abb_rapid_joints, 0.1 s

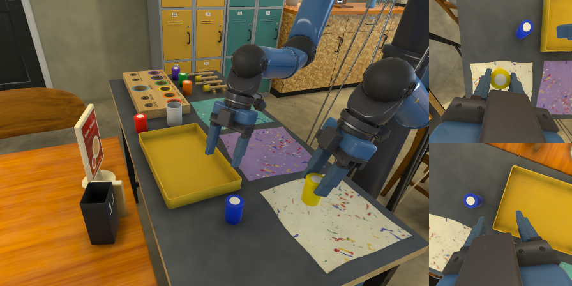R joints -32 23 81 -1 -85 2, 566 80 114, 29 17 -94, 50 -87 0, 66. L joints 12 -6 124 8 -100 -20, 445 261 143, 33 -7 -94, -18 -98 0, 40. Torso joints 717. Base. Camera 823 573 509, -36 -76 -54, -92 40 5
T_ROB_R: MoveAbsJ [-31.5,23.1,81.2,-0.6,-84.6,1.7], vmax, fine, tool0;
T_ROB_R: g_MoveTo 66.0;
T_ROB_L: MoveAbsJ [11.7,-6.1,124.1,7.7,-99.5,-19.7], vmax, fine, tool0;
T_ROB_L: g_MoveTo 40.5;
Set_torso [716.6];
Set_base [0.0,0.0,0.0];

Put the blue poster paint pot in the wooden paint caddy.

T_ROB_R: MoveAbsJ [-35.7,27.6,72.7,-1.3,-80.1,3.9], vmax, fine, tool0;
T_ROB_L: MoveAbsJ [12.0,-6.1,124.3,7.8,-99.7,-20.0], vmax, fine, tool0;
T_ROB_L: g_MoveTo 34.7;
